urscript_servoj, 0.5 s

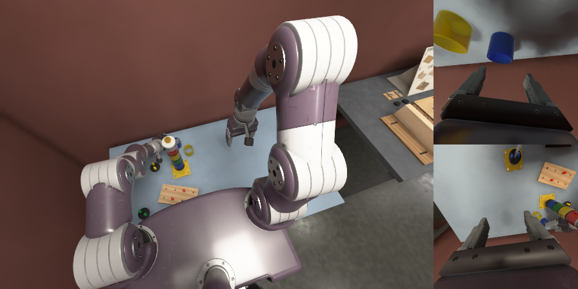R joints 5 4 25 125 0 26 -5, 330 -215 392, 0 0 -100, 0 100 0, 76. L joints -2 85 48 16 114 28 -141, 621 68 87, 61 -46 -65, 60 80 0, 82. Torso joints 880. Base. Camera 6 -21 998, 47 -15 -87, -30 -95 0
servoj([0.0926, 0.0684, 0.4343, 2.1834, -0.0063, 0.4497, -0.0838]) # right
rq_move(50) # right
servoj([-0.0410, 1.4795, 0.8314, 0.2735, 1.9837, 0.4935, -2.4538]) # left
rq_move(31) # left
set_torso([0.880])
set_base([0.000, 0.000, 0.0000])

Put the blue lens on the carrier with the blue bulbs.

servoj([0.0933, 0.0666, 0.4327, 2.1840, -0.0047, 0.4522, -0.0859]) # right
servoj([-0.0614, 1.5031, 0.8164, 0.2857, 1.9815, 0.5170, -2.4858]) # left
set_base([0.000, 0.000, -0.0002])
